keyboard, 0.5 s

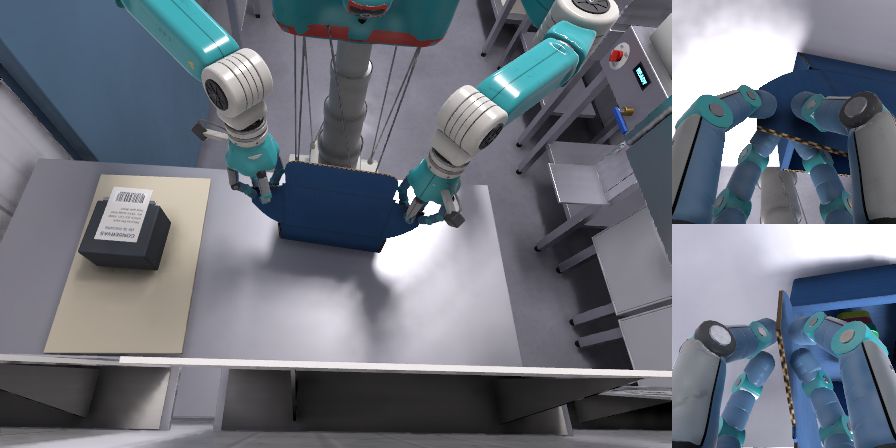R -87 578 353, 5 99 -15, 90 2 44, 14, tips 0 -13 124, 13 0 124, 0 15 124, -18 0 123. L 191 581 320, -9 99 -13, -63 -16 -76, 14, tips 0 16 123, 16 0 124, 0 -12 124, -15 0 123. Base. Camera 1649, 7 89 45, 100 -8 0

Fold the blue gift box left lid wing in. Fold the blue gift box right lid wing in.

R> d22 f8 w36 k4 e38 l6 x2 thumb 0 -3 -1 index -7 0 -1 middle 0 1 -1 ring 6 0 0 L> a10 f8 w40 k2 q38 j6 x14 thumb 0 -7 0 index 4 0 0 middle 0 6 -1
